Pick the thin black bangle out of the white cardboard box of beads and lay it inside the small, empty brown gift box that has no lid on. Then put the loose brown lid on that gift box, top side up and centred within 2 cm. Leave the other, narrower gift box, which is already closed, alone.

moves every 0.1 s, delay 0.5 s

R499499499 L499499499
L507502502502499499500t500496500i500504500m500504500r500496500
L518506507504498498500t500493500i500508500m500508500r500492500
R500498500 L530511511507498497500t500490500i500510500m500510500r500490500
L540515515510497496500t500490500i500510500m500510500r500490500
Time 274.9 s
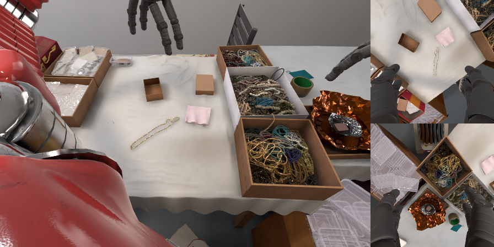C551 R594556316500600500431500572126t518426647i518574647m482574647r482426647e612531244 L485557370500600500569500428126t518574647i518426647m482426647r482574647e415534348

L545517517511496496500t500492500i500510500m500510500r500490500
L546518517511496495500t500494500i500510500m500510500r500490500
L546518517511496495500t500495500i500511500m500511500r500489500
L547518518512495495500t500494500i500511500m500511500r500489500
L548518518512496494500t500493500i500511500m500511500r500489500e531506510
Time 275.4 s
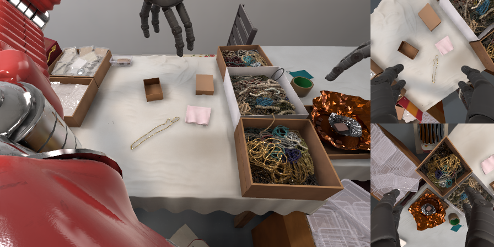C551 R594556316500600500431500572126t518426647i518574647m482574647r482426647e612531244 L498562375504599510572504430109t518563647i518437647m482437647r482563647e422535352

L547518517512496494500t500492500i500511500m500511500r500489500
L546518517512496495500t500492500i500511500m500511500r500489500
L547518517512496495500t500492500i500512500m500512500r500488500
L548518517512495494500t500491500i500506500m500506500r500494500
L548518516513495494500t500492500i500505500m500505500r500495500
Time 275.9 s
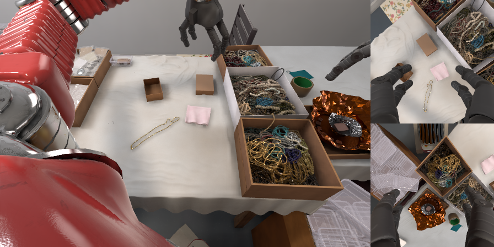C551 R594556316500600500431500572126t518426647i518574647m482574647r482426647e612531244 L524573385511595530578511438083t518552647i518454647m482454647r482546647e439539359

L549517514514495494500t500491500i500504500m500504500r500496500
L550516513514495494500t500495500
L551515511514495494500t500495500
L551515510515495494500t500497499i500504499m500504499r500496499
L551514507516495493500t500493498i500511497m500511497r500489497
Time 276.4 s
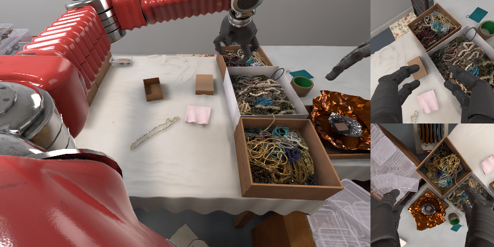C551 R594556316500600500431500572126t518426647i518574647m482574647r482426647e612531244 L550583395515585551584516448056t518539647i518467647m482467647r482533647e460545361

L552513504516495493500t500499500i500500499m500500499r500500499e551510483
L551511502516494493500t500500501i500496501m500496501r500504501e555501479
L550510501516494493500t500501501e558495473
L541507501514496494500e551494473
R499499499 L529503501511497495500e538496476
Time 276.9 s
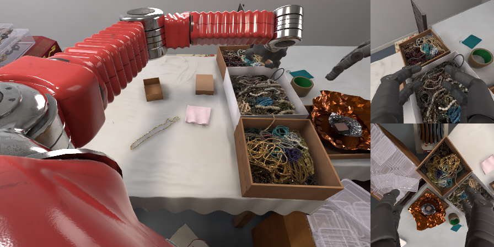C551 R594556316500600500431500572126t518426647i518574647m482574647r482426647e612531244 L579592402517567572591518462040t518530646i518474646m482474646r482526646e486552357

L517501501506498497500e524499483
hold
L500498500501500499500
L499497500
Lt500499500i500501500m500501500r500499500
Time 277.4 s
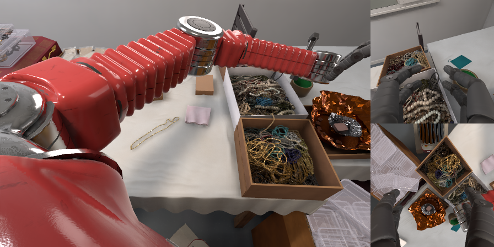C551 R594557316500600500431500572126t518426647i518574647m482574647r482426647e612531244 L603598403516544588595516475044t518530647i518470647m482470647r482530647e514551343

L500503503t500496500i500504500m500504500r500496500
L500509510500500501500t500493500i500508500m500508500r500492500e507501494
L501513513i500505500m500505500r500495500e510500491
L501511512t500495500i500505500m500505500r500495500e509501492
L501509509t500499500i500502500m500502500r500498500e508502492
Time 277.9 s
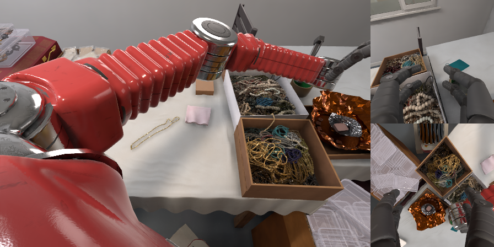C551 R594556316500600500431500572126t518426647i518574647m482574647r482426647e612531244 L604598404516542589596515476044t518530647i518470647m482470647r482530647e516551342

L500505507t500492498i500512497m500512497r500488497e506502494
L500504505t500498500i500502500m500502500r500498500e505502494
L500504505t500496499i500505499m500505499r500495499e505503494
L501502504t500501501i500498501m500498501r500502501e504502494
hold
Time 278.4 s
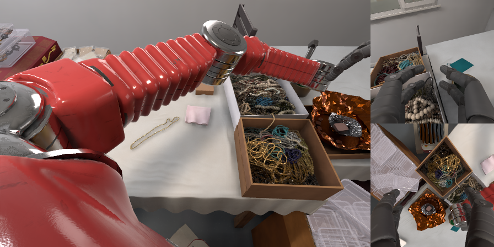C551 R594556316500600500431500572126t518426647i518574647m482574647r482426647e612531244 L605604410515542589596516476028t518522647i518478647m482478647r482522647e521552338

hold
hold
hold
hold
L499497499
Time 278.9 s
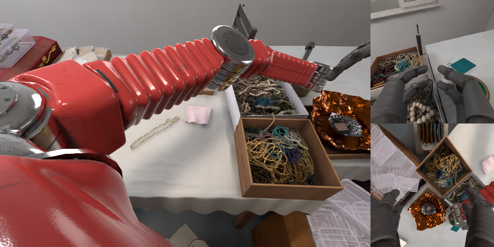C551 R594556316500600500431500572126t518426647i518574647m482574647r482426647e612531244 L606607412516542589596516476020t518519647i518482646m482482646r482518646e523553335

hold
hold
Lt500499500
L500499500t500496500i500503500m500503500r500497500
L500500500t500495500i500504500m500504500r500496500
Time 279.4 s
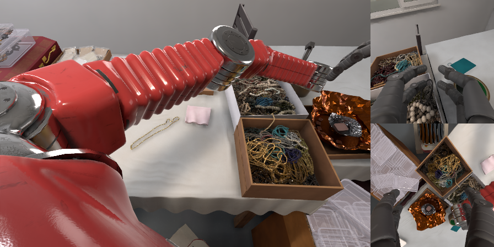C551 R594556316500600500431500572126t518426647i518574647m482574647r482426647e612531244 L606607412516542589596516476021t518519647i518482646m482482646r482518646e523553335

Lt500495500i500504500m500504500r500495500
L499499499t500495500i500505500m500505500r500495500
Lt500495500i500504500m500504500r500495500
Lt500495500i500505500m500505500r500495500
Lt500495500i500505500m500505500r500495500
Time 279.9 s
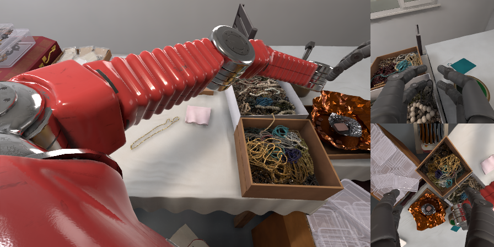C551 R594556316500600500431500572126t518426647i518574647m482574647r482426647e612531244 L606607412515542589596516476016t518515647i518484646m482484646r482516646e523553335

Lt500495500i500505500m500505500r500495500
Li500505500m500505500r500495500
Lt500499499i500502499m500502499r500498499
Lt500495497i500507496m500508496r500492496
Lt500497498i500504497m500505497r500495497
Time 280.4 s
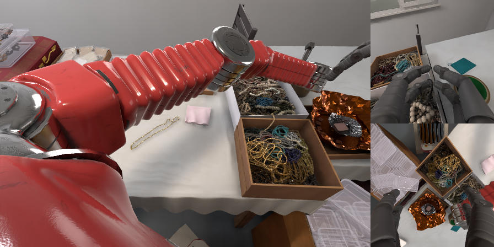C551 R594556316500600500431500572126t518426647i518574647m482574647r482426647e612531244 L606607412516542589596516476001t518508647i518490647m482490647r482509647e523553335

hold
Lr500495498
L499497499i500504499
L497490499
L495482500
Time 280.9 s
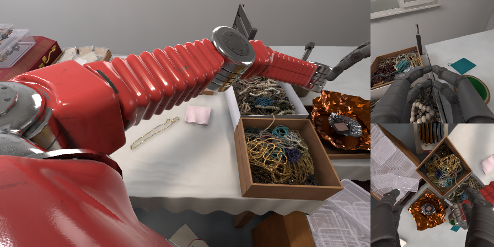C551 R594556316500600500431500572126t518426647i518574647m482574647r482426647e612531244 L606607412516542589596516476000t518505646i518493646m482492647r482508647e523553335

L494474500
L496472499
L498473499
L498479500
L499488500
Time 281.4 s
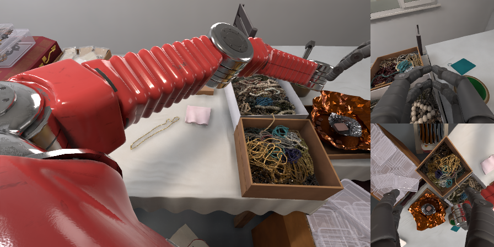C551 R594556316500600500431500572126t518426647i518574647m482574647r482426647e612531244 L605603412516542589596516476000t518505646i518492646m482491646r482508647e521550337

hold
hold
hold
L487497499499498499500
L472495499496495499500
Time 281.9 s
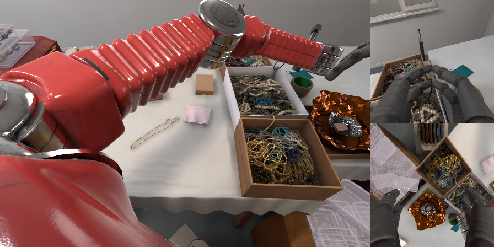C551 R594556316500600500431500572126t518426647i518574647m482574647r482426647e612531244 L604593412516542589596516476000t518505646i518493646m482491646r482508647e518543341

L459494501494491498500t500497499
L452493501493489498500t500498499i500503498
L448494501492488498500
L447494501491488498500
L445495501491487498500
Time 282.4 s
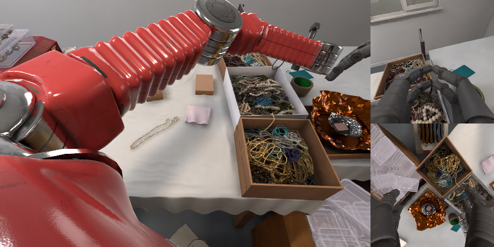C551 R594556316500600500431500572126t518426647i518574647m482574647r482426647e612531244 L598592412513545589596515478000t518505646i518493646m482491646r482508647e513541345

L447495501492488498500
L445496501491488499500
L446497501491487499500t500497499i500504499
L445497501491487498500
L445498501491488498500
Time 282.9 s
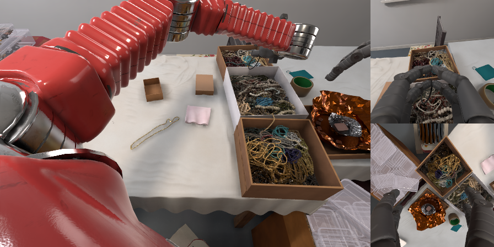C551 R594556316500600500431500572126t518426647i518574647m482574647r482426647e612531244 L571590413497557582600509498000t518505646i518492646m482491646r482508647e494535356

L446499501492488498500e464496504
L446500502492487498500
L447500501491488498500t500498499
L446499501491488499500
L446499501491488499500
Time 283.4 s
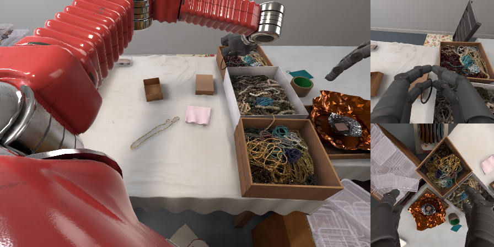C551 R594556316500600500431500572126t518426647i518574647m482574647r482426647e612531244 L541590413482570570598507518000t518505646i518492646m482491646r482508647e471533361

L446500501491487498500
L445501502492487498500
L446502501492488498500
L449506501492489498500e469502491
L453513501493490499500e473503491
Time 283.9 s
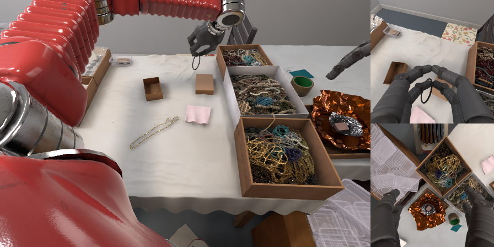C551 R593556316500600500431500572126t518426647i518574647m482574647r482426647e612531244 L511590414471580552592508539000t518505646i518492646m482491646r482508647e450531361

L458521501494491499500e478506492
L463528501494492499500
L469530501495493499500
L473529500496494499500
L479524500497496499500
